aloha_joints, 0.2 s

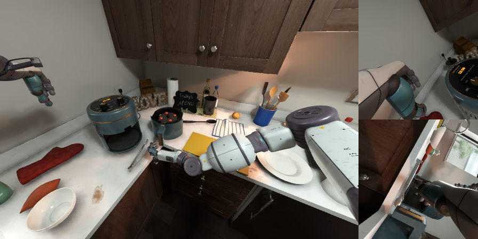R joints 95 31 -126 114 -55 -47 50, 642 99 1005, 96 26 -11, -26 96 5, 0, tips 83 120 96, 33 101 130, 7 107 138. L joints 15 108 4 120 61 -66 72, 599 550 1330, 21 13 -97, -82 -51 -25, 49, tips 22 -23 153, 30 -93 154, 6 -93 154. Torso joints 551. Base. Head 0 36. Camera 139 0 1547, 81 0 -59, 0 -100 0
[0.267, 1.888, 0.067, 2.088, 1.072, -1.158, 1.264, 0.42, 0.022, -0.023, 0.153, 0.030, -0.093, 0.154, 0.006, -0.093, 0.154, 1.655, 0.547, -2.205, 1.986, -0.953, -0.817, 0.868, 0.00, 0.083, 0.120, 0.096, 0.033, 0.101, 0.130, 0.007, 0.107, 0.138, 0.551, 0.000, 0.000, 0.000, 0.001, 0.628]

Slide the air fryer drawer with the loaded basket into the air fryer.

[0.268, 1.888, 0.067, 2.088, 1.072, -1.159, 1.264, 0.41, 0.022, -0.023, 0.153, 0.030, -0.093, 0.154, 0.006, -0.093, 0.155, 1.655, 0.546, -2.205, 1.986, -0.953, -0.817, 0.868, 0.00, 0.084, 0.117, 0.099, 0.033, 0.100, 0.130, 0.007, 0.105, 0.138, 0.551, 0.000, 0.000, 0.000, 0.000, 0.628]
